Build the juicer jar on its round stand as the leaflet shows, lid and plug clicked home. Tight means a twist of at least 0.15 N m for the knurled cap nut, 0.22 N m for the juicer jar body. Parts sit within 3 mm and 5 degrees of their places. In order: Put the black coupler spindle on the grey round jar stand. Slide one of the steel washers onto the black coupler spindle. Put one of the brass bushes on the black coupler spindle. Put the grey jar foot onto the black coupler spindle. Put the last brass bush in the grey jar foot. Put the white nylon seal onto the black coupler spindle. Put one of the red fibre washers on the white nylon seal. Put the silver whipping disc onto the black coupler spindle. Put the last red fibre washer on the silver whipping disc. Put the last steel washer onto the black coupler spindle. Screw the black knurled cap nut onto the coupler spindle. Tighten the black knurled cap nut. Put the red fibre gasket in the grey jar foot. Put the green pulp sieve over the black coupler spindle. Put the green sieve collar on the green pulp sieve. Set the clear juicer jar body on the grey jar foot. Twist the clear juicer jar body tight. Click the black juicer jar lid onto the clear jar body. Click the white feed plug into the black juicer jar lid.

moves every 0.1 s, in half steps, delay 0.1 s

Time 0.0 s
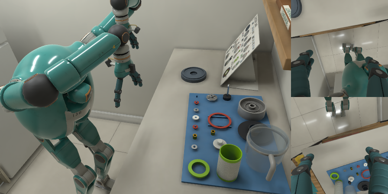C538 R468632433501600500551499586126t500425646i512574647m488574647e416588380 L465622501500600499450499414126t500575645i512426647m488426647e474585573

hold
B501501503
B503503510
B507505520
B511508530
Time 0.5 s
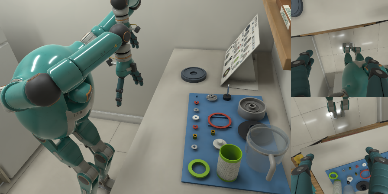C538 R470632435501600500549499587126t500425646i512574647m488574647e418588381 L466622503501600499451499413126t500575645i512426647m488426647e474585574

B514511540
B516514549
B519516557
B521518563
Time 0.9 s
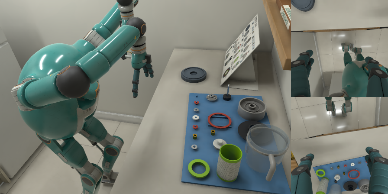C538 R485632450501600501537499593126t500425646i512574647m488574647e437588388 L471622517501600499463499407126t500575645i512426647m488426647e470585586

B523520569
B524521573
B525522577
B526522578
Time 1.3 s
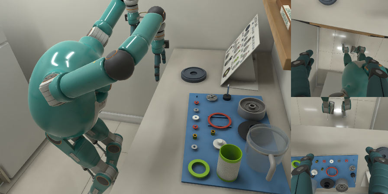C538 R503632478500600501516499599126t500425646i512574647m488574647e469588407 L476622540501600499484499401126t500575645i512426647m488426647e460585607

B526522579
B526523578
B525522576
B524521573
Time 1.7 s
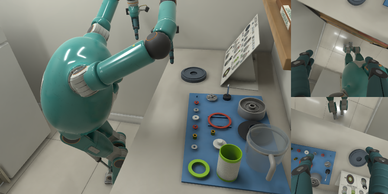C538 R517632512500600501492499600126t500425646i512574647m488574647e500588436 L475622567501600499508499400126t500575645i512426647m488426647e443585628

B522519568
B520518562
B518516556
B516513548
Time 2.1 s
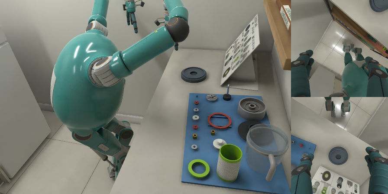C538 R521632544500600501472499596126t500425646i512574647m488574647e521588466 L469622589501600499528499404126t500575645i512426647m488426647e425585643

B513510539
B510508529
B507505519
B503502509
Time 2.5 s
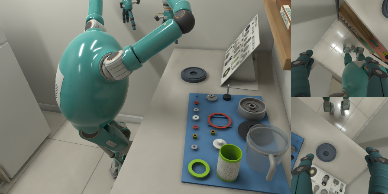C538 R520632561500600501462500592126t500425646i512574647m488574647e530588486 L464622600501600499539499408126t500575645i512426647m488426647e413585649

hold
hold
hold
hold
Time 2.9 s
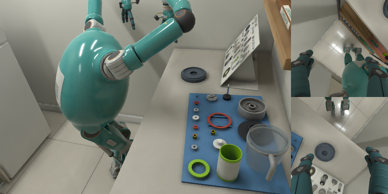C538 R520632562500600501461499592126t500425646i512574647m488574647e531588489 L463622600501600500539499408126t500575645i512426647m488426647e411585650

hold
E490498
E467493
E435487
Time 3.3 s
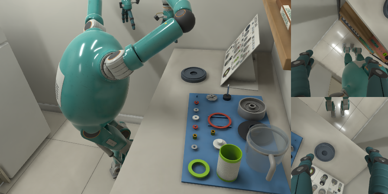C538 R520632562500600501461499592126t500425646i512574647m488574647e531588489 L463622600501600500539499408126t500575645i512426647m488426647e411585650

E403480
E376475
E360471
E354470
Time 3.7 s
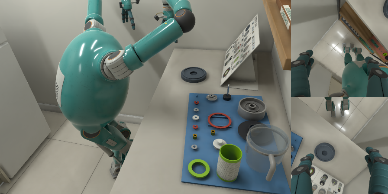C538 R520632562500600501461499592126t500425646i512574647m488574647e531588489 L463622600501600500539499408126t500575645i512426647m488426647e411585650

E360471
E378475
E406481
E441488
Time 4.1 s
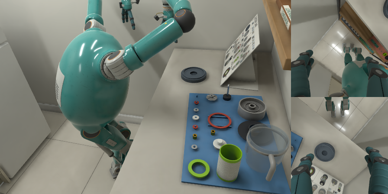C538 R520632562500600501461499592126t500425646i512574647m488574647e531588489 L463622600501600500539499408126t500575645i512426647m488426647e411585650

hold
hold
hold
hold
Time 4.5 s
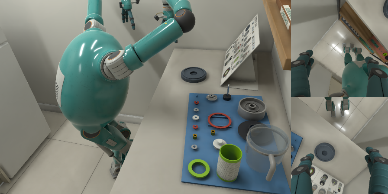C538 R520632562500600501461499592126t500425646i512574647m488574647e531588489 L463622600501600500539499408126t500575645i512426647m488426647e411585650

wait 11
R506502492t500502500i500498500m500498500
R513504483500502500500t500511500i500489500m500489500
R522506471500506500500t500512500i500488500m500488500
R531508462500512500500t500510499i500489499m500489499
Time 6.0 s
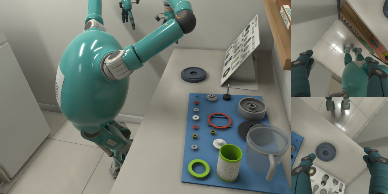C538 R522633560500600501462499592117t500432646i512566647m488566647e531588487 L463622600501600500539499408126t500575645i512426647m488426647e411585650

R540512450500518500500t500507499i500490499m500490499
R546514442500520500500t500506500i500489500m500489500
R551514438500520500500t500506500i500488500m500488500e506506439
R551516438498522501500t500506500i500488497m500488497
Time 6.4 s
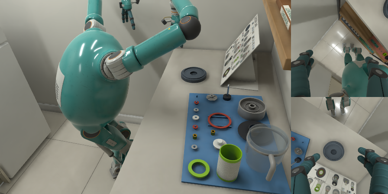C538 R531635548500600501474499597093t500442646i512553647m488553647e534591476 L463622600501600500539499408126t500575645i512426647m488426647e411585650

R549516439498522501500t500508500i500488493m500488493
R549516439500520500500t500508500i500487486m500487486
R549516439500520500500t500509498i500490487m500490487
R549516439500522500500t500509494i500496493m500496493
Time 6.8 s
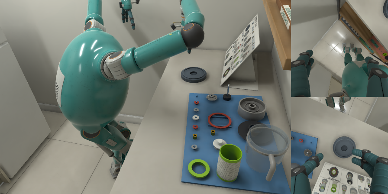C538 R542639535500600501490499600066t500451645i512535636m488535636e535593462 L463622600501600500539499408126t500575645i512426647m488426647e411585650

R549518439497522499500t500509491i500498497m500498497e491504450
R549518439497520499500t500509489e490504453
R547516441500520500500t500505493
R549518439500522500500t500503495
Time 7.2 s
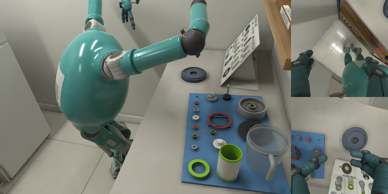C538 R554643520500600501509499600050t500465634i512531631m488531631e533596448 L463622600501600500539499408126t500575645i512426647m488426647e411585650

R551520438500522500500t500502496
R547520439500520500500t500502500i500499499m500499499
R547520439497522499500t500503502i500497499m500497499
R549522439497522499500t500501499i500501500m500501500
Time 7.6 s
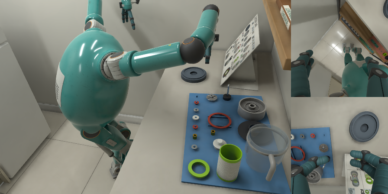C538 R564647508500600501523499597047t500467631i512531630m488531630e531599442 L463622600501600500539499408126t500575645i512426647m488426647e411585650

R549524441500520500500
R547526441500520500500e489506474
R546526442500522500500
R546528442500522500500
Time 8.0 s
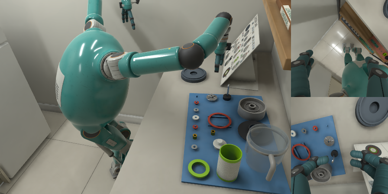C538 R576653493500600500540500591047t500467630i512532630m488532630e529602435 L463622600501600500539499408126t500575645i512426647m488426647e411585650

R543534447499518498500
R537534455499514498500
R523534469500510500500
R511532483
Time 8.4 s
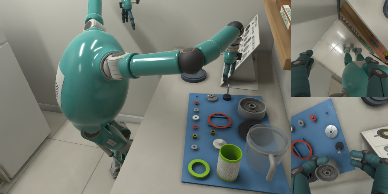C538 R584660483500600501551500586047t500467630i512532630m488532630e529605432 L463622600501600500539499408126t500575645i512426647m488426647e411585650

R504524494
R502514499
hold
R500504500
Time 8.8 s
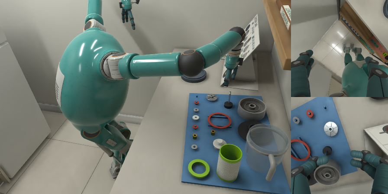C538 R584664483500600501551500586047t500467630i512532630m488532630e529606432 L463622600501600500539499408126t500575645i512426647m488426647e411585650

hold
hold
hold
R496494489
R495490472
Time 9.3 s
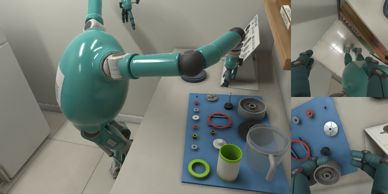C538 R584664483500600500551500586047t500467630i512532630m488532630e529607432 L463622600501600500539499408126t500575645i512426647m488426647e411585650

R492484452
R490484436
R490494442
R493506460
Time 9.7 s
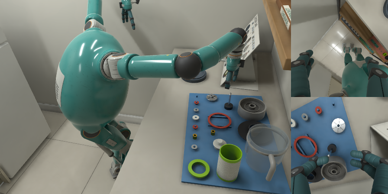C538 R583661473500600500551500586047t500467630i512532630m488532630e524605425 L463622600501600500539499408126t500575645i512426647m488426647e411585650

R497512480
R500512494
R499508498
R500504500
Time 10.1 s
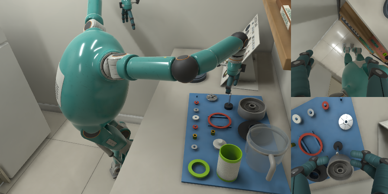C538 R582663467500600501551500586047t500467630i512532630m488532630e522606422 L463622600501600500539499408126t500575645i512426647m488426647e411585650

hold
hold
hold
R499504492
R497514486
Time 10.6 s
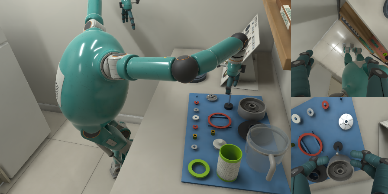C538 R582664467500600500551500586047t500467630i512532630m488532630e522606422 L463622600501600500539499408126t500575645i512426647m488426647e411585650

R498534488
R500556494e499506498
R499566498
R500566500
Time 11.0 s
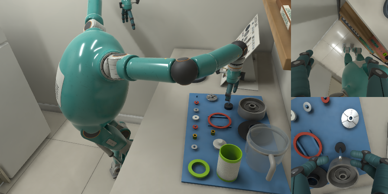C538 R582675465500600500551500586047t500467630i512532630m488532630e522608421 L463622600501600500539499408126t500575645i512426647m488426647e411585650

R500558500
R500548500
R500534500
R498524501
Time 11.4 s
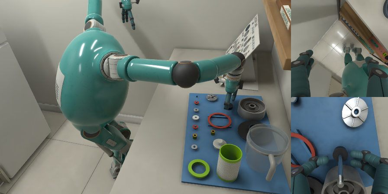C538 R582685465500600500551500586047t500467630i512532630m488532630e523610421 L463622600501600500539499408126t500575645i512426647m488426647e411585650

R498512501
R500504500
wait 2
Rt500503500i500496500m500496500
Rt500504500i500495500m500495500
